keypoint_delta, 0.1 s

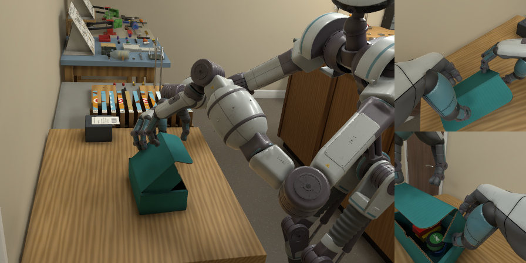R -106 683 1285, 0 83 -56, -72 -39 -58, 46, tips 21 25 153, 31 92 155, 6 91 155. L -34 590 1183, 7 99 10, 97 -9 24, 70, tips 21 -13 153, 30 -103 155, 6 -104 154. Base. Camera 1610, 4 43 90, 100 -9 0

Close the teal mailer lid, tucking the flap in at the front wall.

R500500499498499498504503504t500501500i500498500m500500500 L486500537514494491517503483t500500500i500501500m500501500 B500500500
